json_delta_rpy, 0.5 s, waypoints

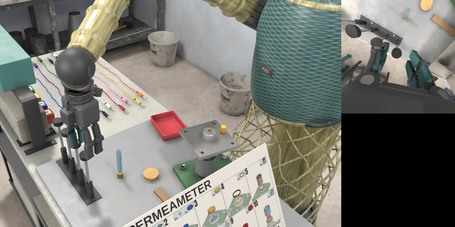R 883 71 225, 1 0 -100, -34 94 0, 54. Base. Camera 1047 772 840, -41 -69 -59, -87 49 4

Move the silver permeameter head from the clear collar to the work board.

{"arm": {"position": {"x": -84.5, "y": 21.8, "z": 74.1}, "rotation": {"roll": 0.2, "pitch": 0.2, "yaw": -6.3}, "grip": 0.53}, "base": {"forward": 0.1, "left": 0.0, "turn_left": 0.0}}
